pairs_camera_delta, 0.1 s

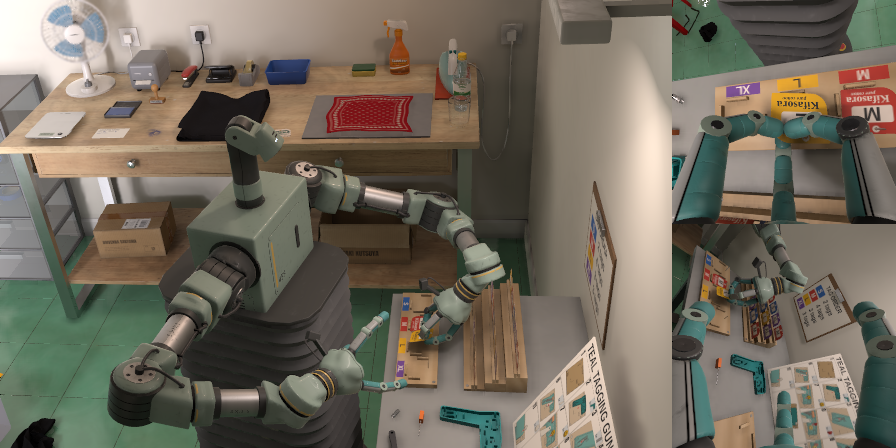R 82 254 1618, 66 -28 70, 71 -9 -70, 142, tips 0 -82 147, 71 41 147, -71 41 147. L 220 278 1968, -54 74 41, -24 -60 76, 1, tips 0 9 132, 9 -4 133, -6 -4 145. Base. Camera 1383, -8 -83 -55

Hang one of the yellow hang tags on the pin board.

R: position x=+0 y=+0 z=+0 rotation rx=+0.0 ry=+0.0 rz=+0.0 | L: position x=-3 y=+9 z=+3 rotation rx=+0.1 ry=-1.0 rz=+2.2 grip=-1 thumb thumb_x=+0 thumb_y=+0 thumb_z=+0 index index_x=+0 index_y=-1 index_z=-1 middle middle_x=+3 middle_y=+4 middle_z=-2
